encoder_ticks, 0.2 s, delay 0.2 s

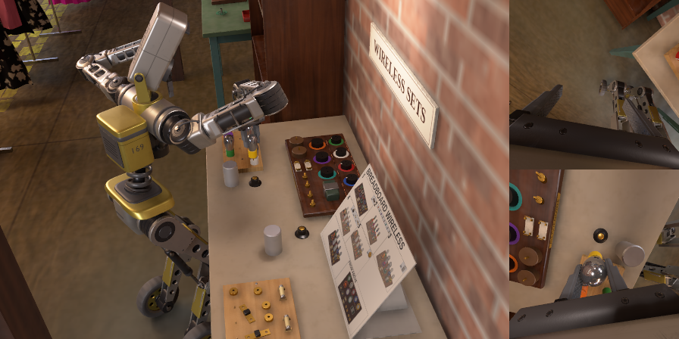R joints 126 42 -122 128 -73 75 -11, 332 -171 154, 0 -10 -100, -100 6 0, 39. L joints 109 93 -91 128 -80 104 -143, 290 370 193, 0 0 -100, 0 -100 0, 110. Torso joints 372. Base. Camera -650 -1531 1216, 48 66 -58, 78 -63 -7
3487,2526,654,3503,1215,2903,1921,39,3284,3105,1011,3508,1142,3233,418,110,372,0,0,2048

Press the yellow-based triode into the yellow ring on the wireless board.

3482,2706,627,3423,1149,2994,1707,30,3283,3105,1011,3508,1141,3232,418,110,373,0,0,2048
